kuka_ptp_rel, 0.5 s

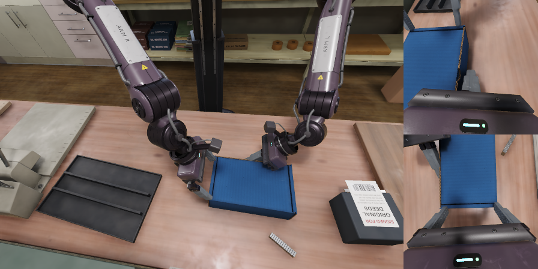R joints 82 18 -121 52 -36 25 61, 635 -100 878, 12 39 -91, 97 -25 2, 110. L joints 70 11 -129 38 -9 50 42, 581 32 825, -8 -69 -72, -94 29 -17, 0. Torso joints 830. Base. Camera 869 -118 1390, -60 2 -80, 12 99 -7

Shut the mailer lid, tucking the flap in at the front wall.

R: PTP_REL {A1 2.33, A2 1.73, A3 0.90, A4 3.12, A5 -1.67, A6 -0.24, A7 0.36}
L: PTP_REL {A1 4.39, A2 3.99, A3 0.44, A4 9.01, A5 -1.57, A6 -3.59, A7 -0.03}
L: GRIP(0.2)
